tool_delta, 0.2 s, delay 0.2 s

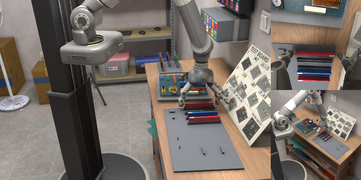R 255 668 1147, 0 100 0, 100 0 -1, 143, tips 0 -85 176, 30 125 157, 0 82 178, -30 123 159. Base. Camera 717, -3 46 89, 100 7 0

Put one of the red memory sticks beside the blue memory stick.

R500500501500500500476t500512500i500500499m500488500r500502498 B500500500
